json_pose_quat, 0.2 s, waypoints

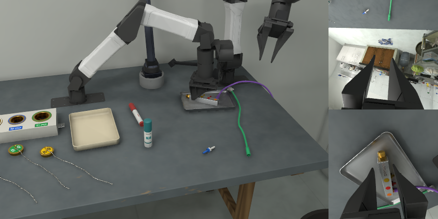R 173 125 849, -2 9 -100, -82 56 6, 38. L 385 269 1079, 54 -38 -75, 43 89 -15, 32. Camera 1262 -276 1537, -81 21 -55, 25 97 1
{"right": {"position": [0.173, 0.125, 0.849], "rotation": [0.014, -0.465, 0.884, 0.044], "gripper": 0.038}, "left": {"position": [0.385, 0.269, 1.079], "rotation": [0.323, 0.183, 0.917, -0.145], "gripper": 0.032}}

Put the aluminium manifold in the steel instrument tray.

{"right": {"position": [0.173, 0.110, 0.887], "rotation": [0.061, -0.469, 0.875, 0.098]}, "left": {"gripper": 0.031}}
